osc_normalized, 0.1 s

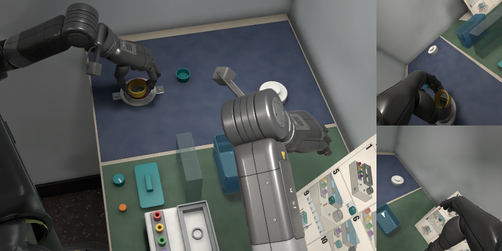R 470 -181 269, 0 0 -100, 100 0 0, 96, tips 15 -12 123, 21 106 124, 4 106 125, -13 107 122, -28 104 102. L 379 223 77, -1 0 -100, -93 37 0, 37, tips 15 -18 124, 24 -70 125, 6 -70 125, -10 -41 60, -22 -41 54. Base. Camera 92 -471 995, 30 48 -82, 86 -51 2

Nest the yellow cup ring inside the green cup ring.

[0.001, 0.002, 0.000, 0.000, 0.000, 0.000, -1.00, 0.000, 0.000, 0.000, 0.000, 0.000, 0.000, 0.000, 0.000, 0.000, 0.000, 0.000, 0.000, 0.000, 0.000, 0.000, 0.024, 0.047, -0.042, 0.005, 0.009, 0.090, 0.53, 0.000, 0.000, 0.000, 0.000, 0.000, 0.000, 0.000, 0.000, 0.000, 0.000, 0.000, 0.000, 0.000, 0.000, 0.000, 0.000, 0.000, 0.000]
